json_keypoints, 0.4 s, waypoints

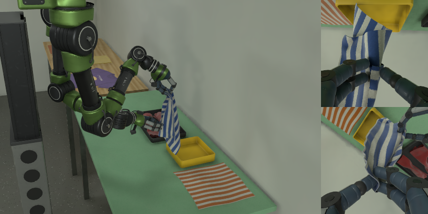R 524 -16 397, 46 12 -88, -67 69 -26, 0, tips 0 -5 142, 12 6 145, -12 6 145. L 498 32 199, 92 -13 -37, 14 99 0, 15, tips 0 16 145, 12 -16 146, -12 -16 146. Base. Camera -65 -1379 1014, 34 84 -43, 93 -36 3
{"right": {"points": [468.2, -30.9, 501.8, 530.7, -22.9, 399.2, 517.2, -9.0, 394.0], "thumb": [0.0, -4.8, 142.5], "index": [11.5, 6.3, 145.1], "middle": [-11.5, 5.6, 145.1]}, "left": {"points": [387.2, 48.0, 243.8, 500.0, 49.8, 199.2, 495.1, 15.1, 199.1], "thumb": [0.0, 16.2, 144.9], "index": [11.5, -15.7, 146.5], "middle": [-11.5, -16.1, 146.0]}, "base": [0.0, 0.0, 0.000]}

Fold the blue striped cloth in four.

{"right": {"points": [468.0, -30.7, 501.9, 530.5, -22.7, 399.3, 517.0, -8.8, 394.2], "thumb": [0.0, 5.1, 137.5], "index": [11.5, -2.8, 141.1], "middle": [-11.5, -2.4, 141.1]}, "left": {"points": [388.9, 48.2, 243.1, 500.5, 42.5, 198.4, 497.7, 22.7, 198.4], "thumb": [0.0, 2.1, 138.8], "index": [11.5, -3.6, 141.5], "middle": [-11.5, -4.9, 141.8]}}
